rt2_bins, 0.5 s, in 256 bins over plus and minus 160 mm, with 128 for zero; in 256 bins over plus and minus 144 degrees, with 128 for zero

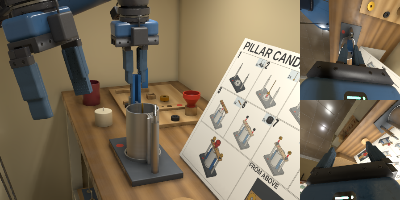R 342 -327 1082, 23 -10 -97, 49 87 3, 94. L 474 -39 1031, 0 0 -100, 98 19 0, 19. Base. Camera 395 -861 1254, 13 94 -32, 99 -14 0

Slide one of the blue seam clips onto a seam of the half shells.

0 128 128 128 128 128 128 0 128 129 75 128 128 128 254 128 128 128
